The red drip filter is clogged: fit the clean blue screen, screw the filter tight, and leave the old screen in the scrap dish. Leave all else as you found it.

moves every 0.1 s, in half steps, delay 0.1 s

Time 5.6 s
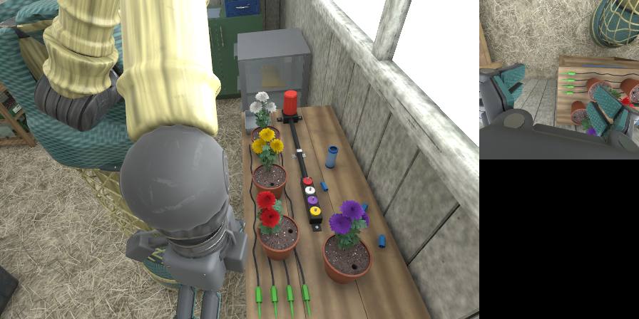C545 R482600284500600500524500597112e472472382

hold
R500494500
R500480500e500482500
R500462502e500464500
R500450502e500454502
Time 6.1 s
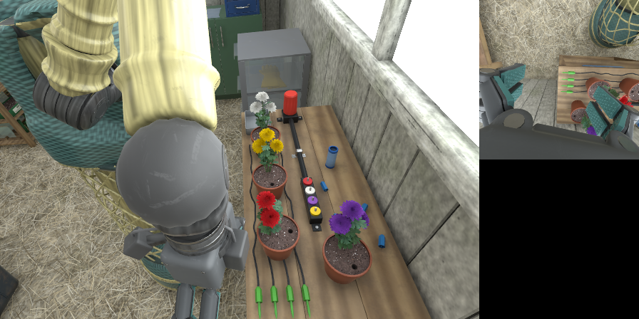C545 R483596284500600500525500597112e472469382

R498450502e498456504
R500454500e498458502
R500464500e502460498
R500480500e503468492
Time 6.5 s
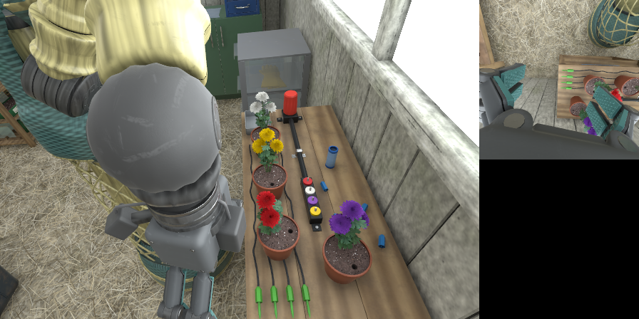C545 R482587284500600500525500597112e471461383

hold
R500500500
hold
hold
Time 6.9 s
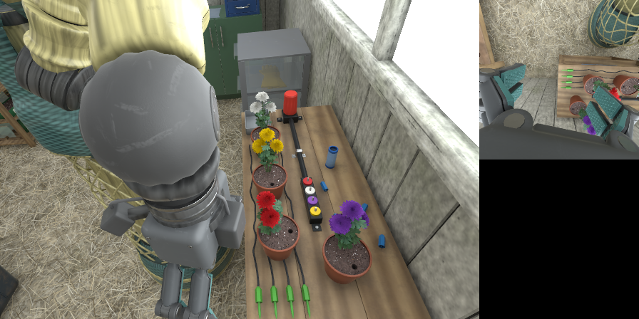C545 R482586284500600500525500597112e472457381

hold
hold
R502500502
R504500504500502498500
R508502505500504496500
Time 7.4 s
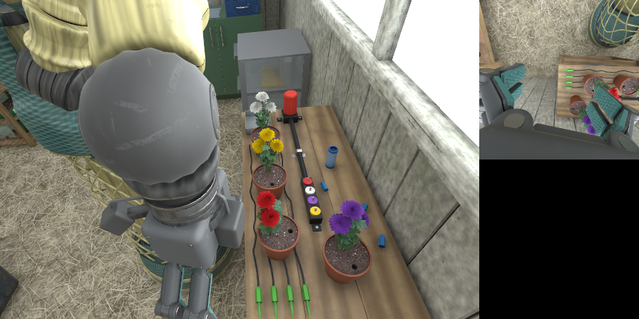C545 R483585284500600500525500597112e472458382

R513504507502504494500
R515504509502504494500
R519504509501506492500
R521506513501508492500
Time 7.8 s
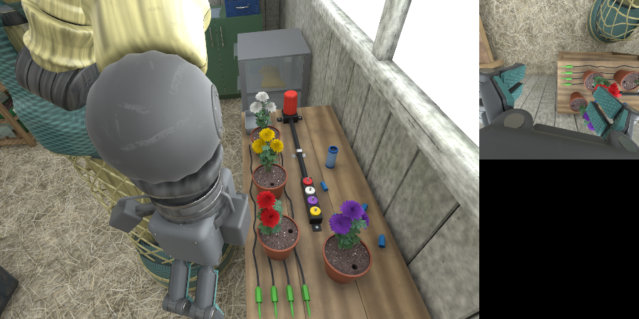C545 R486586286504600501528498596112e471457381

R525508514503508490500e500500500
R527508516503510488500
R529508516503512488500
R531506518503512486500
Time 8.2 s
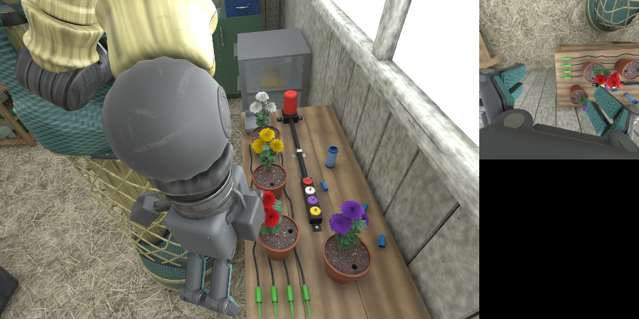C545 R491588288512599502535494594112e470457382

R535506520505514486500
R537506519505516484500e498496498
R542506521505516484500e498496500
R542506523507518481500e492496499
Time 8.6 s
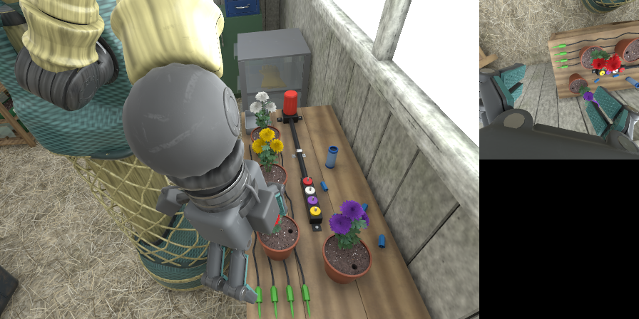C545 R499590292523597503544487589112e470456381

R542504523507520481500e490496497
R544502521507520481500e490494497
R544500523509522479500e490492497
R546500525511524479500e490492497
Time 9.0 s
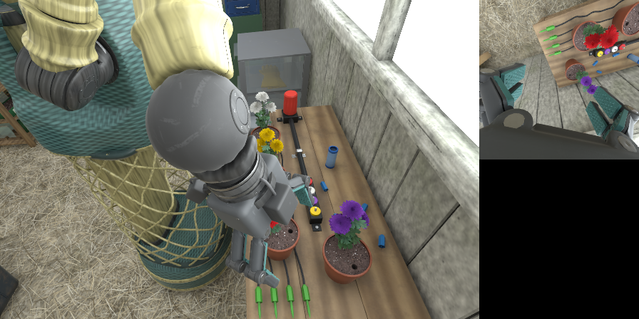C545 R507591296535594504553477582112e469455381

R546498523511524479500
R544498523511526479500
R542498523511528481500
R542496525513528481500
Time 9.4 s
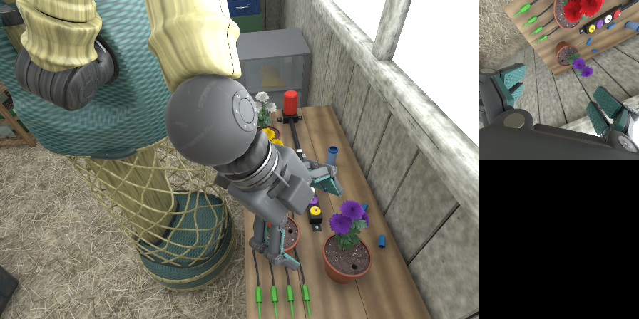C545 R517591301549587503563463569112e466454381

R542494523515530479500
R538494521515532479500
R534494522517532481500
R532492522517532481500e490494499
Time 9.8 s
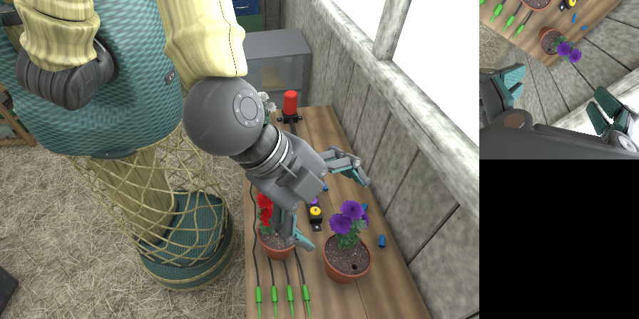C545 R526590306561579498570447549112e464452380

R532492522517534481500e488492497
R527494520519536483500e488492499
R521494519521536483500e488494499
R519494519523536482500e488494499
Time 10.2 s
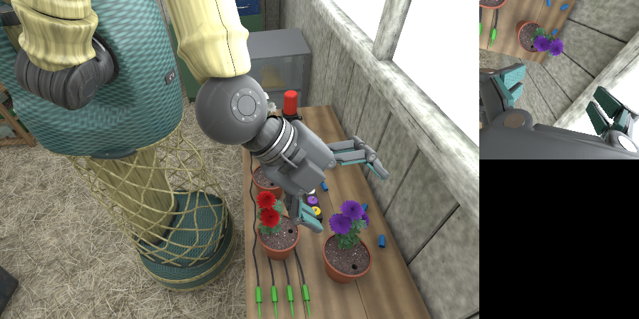C545 R533589311570571491571433522112e462451380

R515494519523538484500e486492499
R513494517523538484500e488492497
R511494515525538482500e488492495
R509494511527538482500e487494493
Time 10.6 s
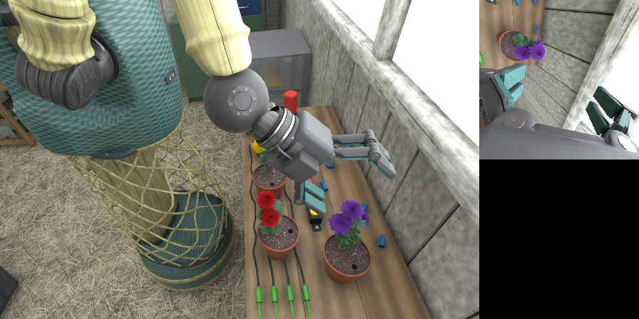C545 R537587315575563481562422486112e458449380

R507494510529540482500e485494491
R505494508529540482500e485492489
R502492504529540482500e487492487
R502492500531542480500e485492485
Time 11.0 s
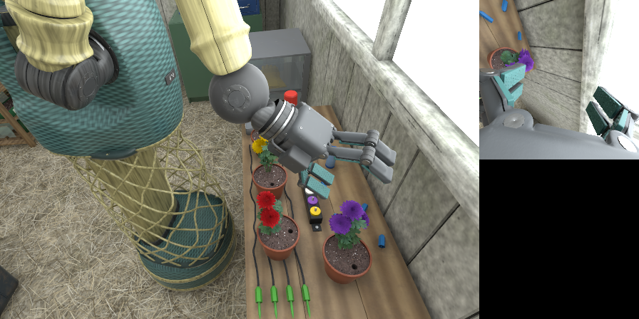C545 R538586316576559472544422457112e456448378

R500492500531542480500e485494485
R496494500531542480500e485494485
R492494501531544480500e485494483
R490498501531544480500e485494483
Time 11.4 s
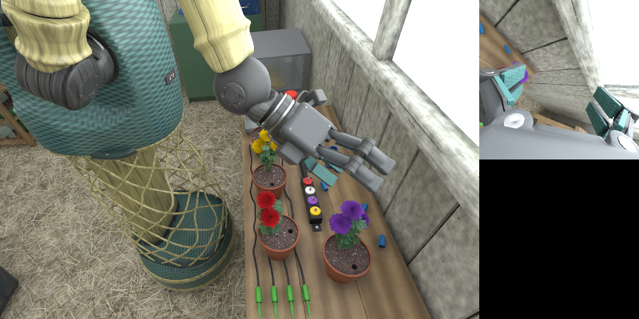C545 R538585316574555461514431429112e453446375

R488500503533542482500e485494485
R484502503533542482500e485494485
R480502505531544482500e485494485
R479506509531544484500e485494485
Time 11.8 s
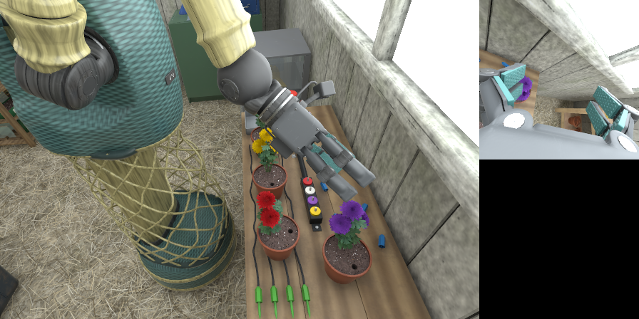C545 R536585317567555451479450416112e450445371

R477508514533542484500e485494485
R475510516533542484500e485496485
R473510518531542486500e485496485
R471510520531542486500e485496485
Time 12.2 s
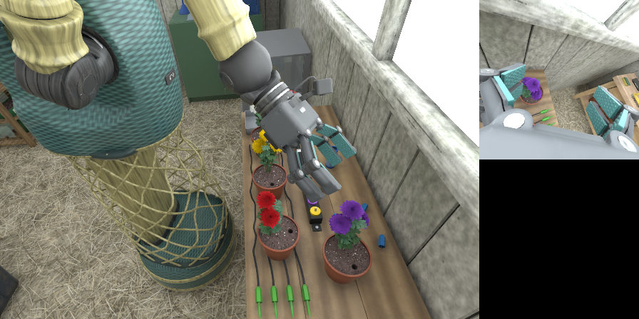C545 R531587319558560444447476419112e446444367

R472512524531542488500e485496485
R472512526529542488500e485498485
R472512528529540488500e485498487
R472512532529540490500e485496487
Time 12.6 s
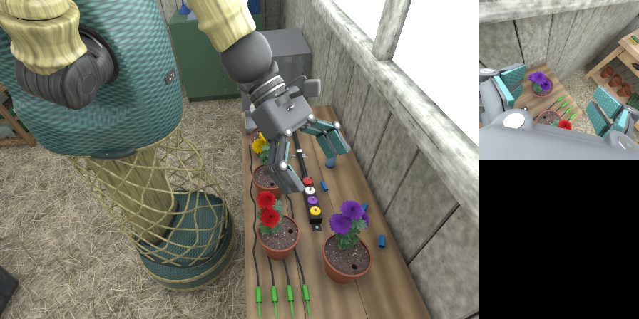C545 R524589324546567442422500437112e443443364

R472510534529540490500e485496485
R472510536528538492500e483498485
R473510540528538492500e483498485
R473510542528538492500
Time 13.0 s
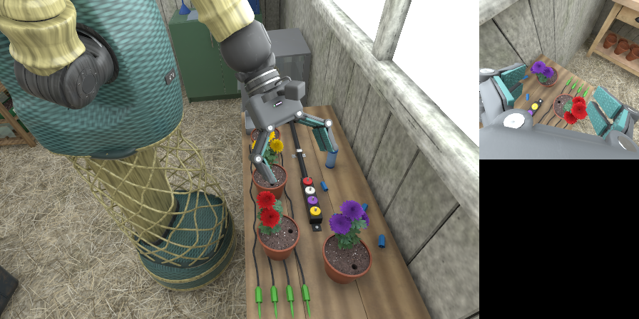C545 R518592331535576446408517465112e439443360

R473510544526536494500
R473508544526536496500
R473506546526534496500
R475506546524534498500e485498485
